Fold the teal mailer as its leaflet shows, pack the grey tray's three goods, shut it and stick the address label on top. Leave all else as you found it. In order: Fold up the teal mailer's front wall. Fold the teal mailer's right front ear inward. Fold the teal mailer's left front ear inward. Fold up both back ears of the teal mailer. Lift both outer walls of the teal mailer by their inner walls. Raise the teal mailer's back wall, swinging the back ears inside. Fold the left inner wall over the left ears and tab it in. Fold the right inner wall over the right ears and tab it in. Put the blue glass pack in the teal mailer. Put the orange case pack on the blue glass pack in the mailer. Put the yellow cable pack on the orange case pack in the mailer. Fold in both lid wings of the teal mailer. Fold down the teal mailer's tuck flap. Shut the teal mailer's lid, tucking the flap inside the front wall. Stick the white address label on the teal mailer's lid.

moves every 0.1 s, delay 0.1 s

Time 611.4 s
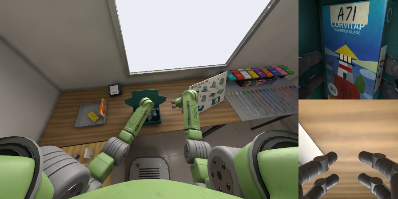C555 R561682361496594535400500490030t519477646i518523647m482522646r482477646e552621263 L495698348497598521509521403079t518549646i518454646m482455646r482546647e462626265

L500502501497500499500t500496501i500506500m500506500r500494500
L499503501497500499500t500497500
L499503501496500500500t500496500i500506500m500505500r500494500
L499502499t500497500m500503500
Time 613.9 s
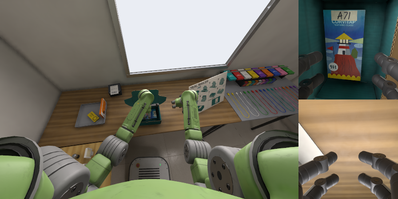C555 R561682361496594535400500490030t519477646i518523647m482522646r482477646e552621263 L494680344498599514508514401074t518545647i518455646m482455647r482546647e462619265

L436500482498526501500t500488500i500512500m500512500r500489500e477509473
L435499484498527502500t500488500i500512500m500512500r500488500e482506478
Re500500501 L435498491498527502500t500495500i500505500m500505500r500489500e486505488
Re500498501 L435497500497528503500t500495500i500505500m500505500r500494500e489504500
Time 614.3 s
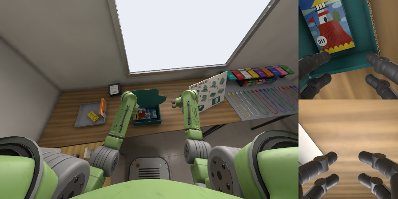C555 R561680361496594535400500490030t519477646i518523647m482522646r482477646e552621263 L469679338501599511472511405047t518531647i518468647m482468647r482534647e454621256

L436497510497528503500t500498500i500502500m500502500r500498500
L437496518498527503500t500495499i500506499m500506499r500496499
L439495523498526502500t500499500i500501500m500501500r500498500
L439494525498527502500i500501500m500501500r500499500
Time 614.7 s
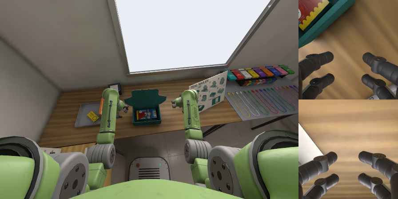C555 R561681361496594535400500490030t519477646i518523647m482522646r482477646e552620263 L443677342503600507438507422039t518527646i518472646m482472646r482528647e449622260

L439494525498527503500
L440494526498526503500
L440494526499526503500
L440493527499527502500
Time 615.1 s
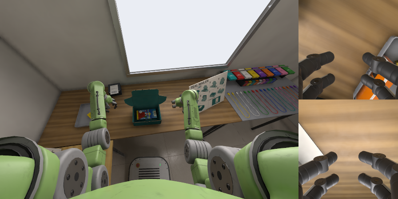C555 R561680361496594535400500490030t519477646i518523647m482522646r482477646e552620263 L422676352502600503416504447040t518527647i518472646m482472646r482528647e441619275

L440493526499527502500
L444493525499525503500
L464495515499516503500
L486496506
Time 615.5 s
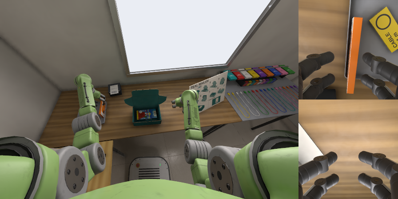C555 R561680361497594535400500490030t519477646i518523647m482522646r482477646e552620262 L396674363501600500401501484040t518528647i518472646m482472646r482528647e429612291

hold
hold
L502499499
hold
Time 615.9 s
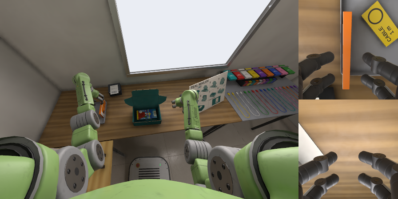C555 R561680361497594535400500490030t519477646i518523647m482522646r482477646e552620263 L394673364500600500401500486040t518528647i518472646m482472646r482528647e427611294

L501500500
L502500500
hold
hold
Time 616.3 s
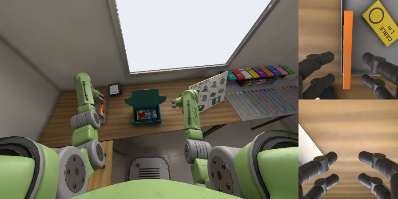C555 R561680361497594535400500490030t519477646i518523647m482522646r482477646e552620262 L395673364500600500401500486040t518528647i518472646m482472646r482528647e427611294

hold
L501514499t500495500i500504500m500505500r500494500
L501530499
L501538499t500494500i500504500r500494500
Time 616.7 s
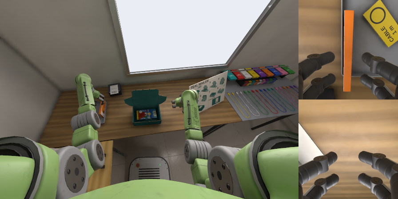C555 R561680361497594535400500490030t519477646i518523647m482522646r482477646e552620263 L395677364500600499401500486035t518525647i518474646m482474646r482525647e427612294

L501533500501500500500t500495500i500504500m500505500r500494500
L501521499t500495500i500504500r500494500
Lt500495500i500504500m500504500r500494500
Lt500495500i500504500m500505500r500494500
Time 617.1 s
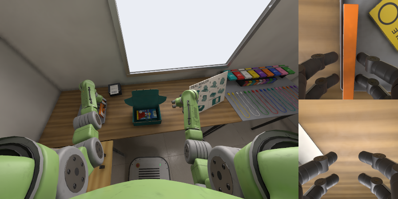C555 R561680361497594535400500490030t519477646i518523647m482522646r482477646e552620262 L395689364500600500401500486024t518518647i518478646m482480646r482518647e427615294

Lt500495500i500504500r500494500
Lt500495500i500504500m500505500r500494500
Lt500495500i500504500m500505500r500494499
Lt500499500i500504500m500500499r500499499
